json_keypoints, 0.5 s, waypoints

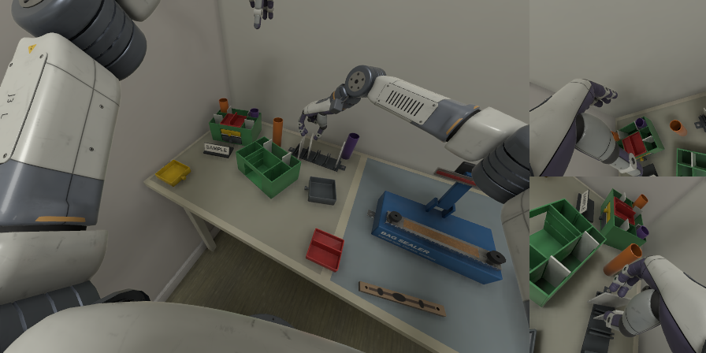R 681 -5 144, 2 0 -100, 44 90 1, 29, tips 15 25 124, 24 68 125, 7 68 125, -10 40 66, -21 40 59. L 719 167 439, 0 0 -100, -100 0 0, 96, tips 15 12 123, 21 -106 124, 4 -106 125, -13 -107 122, -28 -104 102. Base. Head 14 49. Camera 126 18 533, 64 16 -75, 24 -97 0
{"right": {"points": [678.6, -5.5, 264.3, 670.0, -27.3, 144.1, 691.4, 16.5, 144.5], "thumb": [14.5, 24.6, 124.4], "index": [23.9, 68.3, 125.2], "middle": [6.7, 68.3, 125.0], "ring": [-9.7, 40.4, 65.6], "little": [-21.2, 39.5, 59.2]}, "left": {"points": [719.3, 167.0, 558.9, 661.3, 166.9, 438.9, 777.3, 167.0, 438.9], "thumb": [15.1, 12.0, 123.1], "index": [21.1, -105.7, 124.2], "middle": [4.0, -106.2, 125.3], "ring": [-12.5, -106.9, 121.5], "little": [-28.1, -104.4, 102.2]}, "base": [0.0, 0.0, 0.000], "head": [0.240, 0.851]}

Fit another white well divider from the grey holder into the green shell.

{"right": {"points": [702.2, -124.2, 259.7, 694.9, -151.7, 140.6, 708.2, -104.8, 139.0], "thumb": [14.5, 24.7, 124.4], "middle": [6.7, 68.9, 124.6], "ring": [-9.7, 40.6, 65.7], "little": [-20.9, 39.5, 59.2]}, "left": {"points": [719.4, 167.4, 558.8, 661.3, 167.3, 438.8, 777.3, 167.4, 438.7]}, "base": [-0.1, -0.2, 0.000], "head": [0.238, 0.851]}
